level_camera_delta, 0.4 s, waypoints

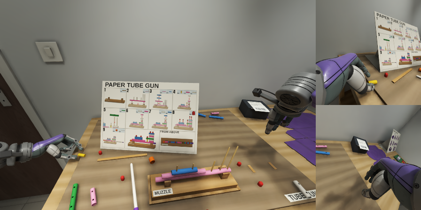R 438 322 370, 0 100 0, 80 0 61, 26, tips 15 26 124, 24 68 125, 6 68 125, -10 40 66. L -334 425 341, 72 69 2, -17 20 -97, 11, tips 15 -28 124, 15 -65 126, 6 -44 74, -10 -40 66. Base. Head 7 30. Camera 457, 0 50 86, 100 0 0

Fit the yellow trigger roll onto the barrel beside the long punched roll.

R500501500500500500501t500500500i500500501m500500501r500500500 L504512501500500500501t500500500i500500500m500500500r500500500 B500500500
